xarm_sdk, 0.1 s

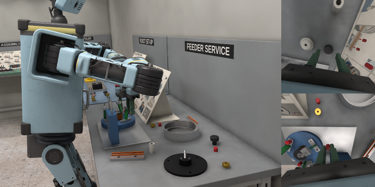R 286 -95 113, -1 0 -100, 23 -97 -1, 15. L 320 197 48, 0 0 -100, 100 2 0, 51. Base. Camera 57 -1256 494, 23 94 -24, 97 -25 -6
right.set_servo_cartesian([286.1, -95.2, 112.8, -179.7, 0.5, 13.4])
right.set_gripper_position(116)
left.set_servo_cartesian([319.7, 197.1, 47.9, -179.8, 0.2, 91.1])
left.set_gripper_position(395)
base.move(0.0, 0.0, 0.0)

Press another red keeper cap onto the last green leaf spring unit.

right.set_servo_cartesian([259.8, -61.9, 112.8, -179.7, 0.5, 15.4])
right.set_gripper_position(1)
left.set_servo_cartesian([319.8, 197.2, 48.0, -179.8, 0.3, 91.1])
